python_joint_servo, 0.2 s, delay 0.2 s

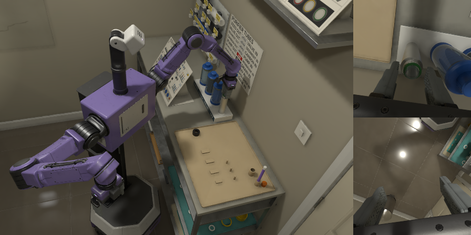R joints 169 78 43 108 -1 -155 95, 380 -408 401, 0 0 -100, 0 100 0, 94. L joints 160 25 -50 102 15 -54 12, 328 602 195, 0 0 -100, -79 61 0, 46. Torso joints 826. Base. Camera 818 -725 1366, -37 59 -72, 81 59 7
right.servo_j([2.955, 1.366, 0.746, 1.880, -0.016, -2.712, 1.656])
right.gripper.move(0.094)
left.servo_j([2.792, 0.433, -0.868, 1.782, 0.258, -0.944, 0.211])
left.gripper.move(0.046)
torso.move(0.826)
base.move(0.000, 0.000, 0.000)

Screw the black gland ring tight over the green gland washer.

right.servo_j([2.956, 1.369, 0.745, 1.880, -0.016, -2.715, 1.656])
left.servo_j([2.795, 0.378, -0.890, 1.787, 0.324, -0.990, 0.191])
